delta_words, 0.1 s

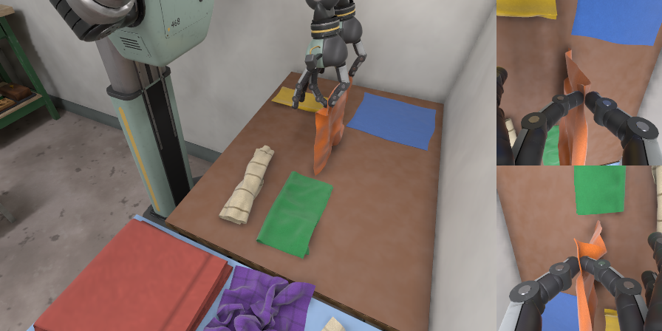R 188 388 619, 17 96 -22, -86 25 44, 0, tips 0 -7 145, 23 78 145, 0 6 148, -23 78 145. L 279 408 805, 23 97 -11, 86 -26 -44, 0, tips 0 15 145, 23 -80 144, 0 -2 147, -23 -90 139. Base. Camera 1429, -1 70 71, 100 2 0

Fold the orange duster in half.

R left 16 down 16 away 8 tipleft 3t500512494i500500500m500480489r500500500 L left 15 down 17 away 9 tipaway 1 tipleft 2t500493497i500500500m500511495r500501501 B500500500
